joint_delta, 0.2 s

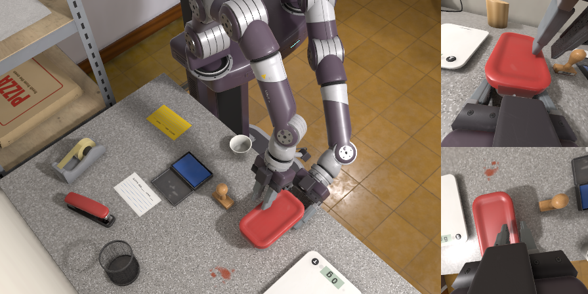R joints 12 17 41 83 -40 39 111, 455 -363 87, 2 -41 -91, -100 1 -3, 26. L joints -34 76 34 16 92 51 -120, 501 -321 18, -1 -94 -34, -100 1 0, 77. Torso joints 762. Camera 912 -818 1233, -46 35 -82, 66 75 -6

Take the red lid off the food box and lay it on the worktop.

R500507506495491492510500 L500500499501499500501490
